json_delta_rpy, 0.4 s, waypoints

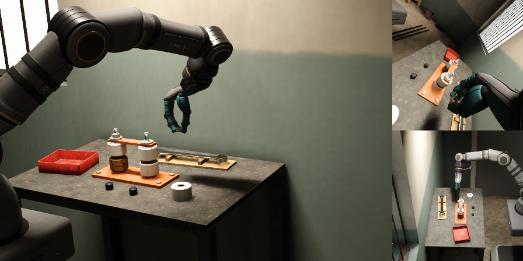R 521 -123 931, 0 0 -100, 23 97 0, 10, tips 12 27 104, 20 49 105, 5 52 105. Base. Camera -609 -860 1319, 82 50 -28, 51 -86 -6

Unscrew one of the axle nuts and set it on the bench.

{"arm": {"position": {"x": 14.0, "y": -69.4, "z": -74.1}, "rotation": {"roll": -0.4, "pitch": 0.1, "yaw": -20.4}, "grip": 0.00, "thumb": {"thumb_x": 0.3, "thumb_y": 7.2, "thumb_z": -2.1}, "index": {"index_x": -0.5, "index_y": -2.2, "index_z": -0.6}, "middle": {"middle_x": 0.1, "middle_y": -5.5, "middle_z": -2.4}}, "base": {"forward": -0.1, "left": 0.0, "turn_left": 0.0}}
